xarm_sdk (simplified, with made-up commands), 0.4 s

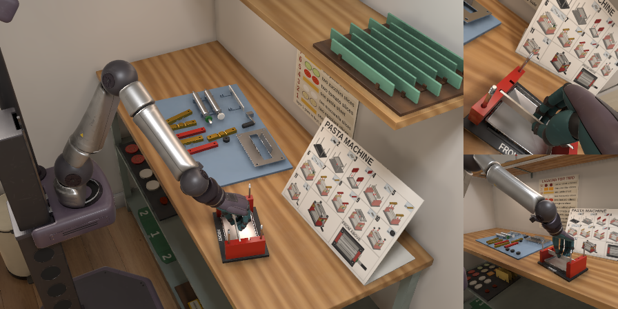R 444 -329 69, 2 1 -100, 98 -19 1, 0, tips 16 40 124, 22 55 126, 4 54 126, -12 53 121, -28 51 109. Base. Camera -47 -1334 1290, 33 68 -65, 90 -44 -1
arm.set_servo_cartesian([443.7, -328.8, 69.5, 179.2, -0.6, 79.2])
arm.set_gripper_position(0)
arm.move_thumb(15.5, 39.8, 123.8)
arm.move_index(21.6, 54.9, 125.8)
arm.move_middle(4.1, 54.0, 125.8)
arm.move_ring(-12.0, 52.8, 121.0)
arm.move_little(-27.6, 50.9, 109.1)
base.move(0.0, 0.0, 0.0)

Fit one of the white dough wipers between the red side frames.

arm.set_servo_cartesian([443.7, -328.7, 68.8, 179.2, -0.6, 79.3])
arm.set_gripper_position(96)
arm.move_thumb(15.5, 33.2, 124.3)
arm.move_index(21.4, 61.4, 125.9)
arm.move_middle(4.1, 60.9, 126.1)
arm.move_ring(-12.0, 59.2, 121.5)
arm.move_little(-27.6, 59.7, 109.1)
